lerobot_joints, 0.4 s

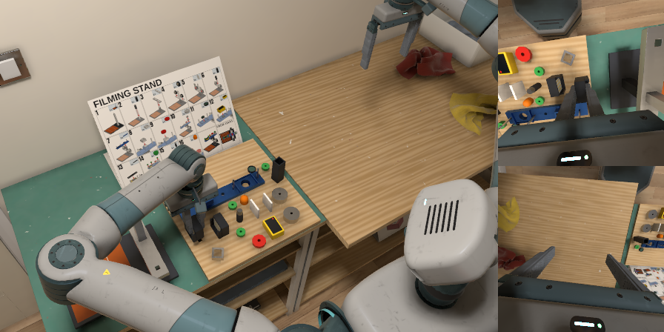R joints 123 41 -108 64 -70 104 -158, 683 -399 347, 0 0 -100, 0 100 0, 128. L joints 100 48 -103 113 94 -82 69, 558 249 82, 0 0 -100, -9 100 0, 23. Torso joints 621. Camera -92 431 1123, 57 -30 -76, -44 -90 2
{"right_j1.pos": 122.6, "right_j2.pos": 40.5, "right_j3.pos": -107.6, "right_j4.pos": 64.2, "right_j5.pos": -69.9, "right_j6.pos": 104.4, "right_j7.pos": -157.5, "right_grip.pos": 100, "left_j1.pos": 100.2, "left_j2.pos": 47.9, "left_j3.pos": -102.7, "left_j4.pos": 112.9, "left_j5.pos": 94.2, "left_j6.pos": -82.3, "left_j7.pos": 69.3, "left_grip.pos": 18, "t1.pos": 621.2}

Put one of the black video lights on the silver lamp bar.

{"right_j1.pos": 122.6, "right_j2.pos": 40.4, "right_j3.pos": -107.6, "right_j4.pos": 64.1, "right_j5.pos": -69.9, "right_j6.pos": 104.4, "right_j7.pos": -157.6, "right_grip.pos": 100, "left_j1.pos": 106.4, "left_j2.pos": 50.5, "left_j3.pos": -101.5, "left_j4.pos": 100.3, "left_j5.pos": 100.5, "left_j6.pos": -89.3, "left_j7.pos": 54.1, "left_grip.pos": 0, "t1.pos": 620.5}
